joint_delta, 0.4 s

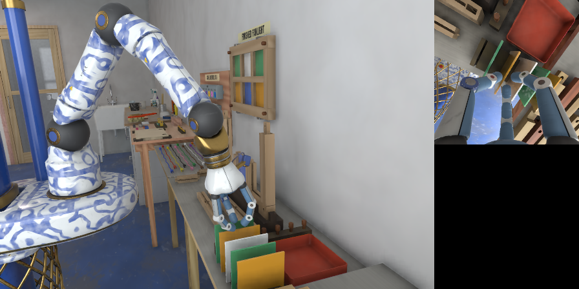R joints 36 32 -9 107 26 34 24, 443 -313 931, 24 -1 -97, 2 -100 2, 19, tips 0 -18 147, 15 9 146, -15 9 146. Torso joints 566. Base. Camera 231 -914 1263, 27 94 -22, 96 -29 -4

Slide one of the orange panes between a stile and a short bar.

R505503502501506493497500i500500500m501500500 B500500500
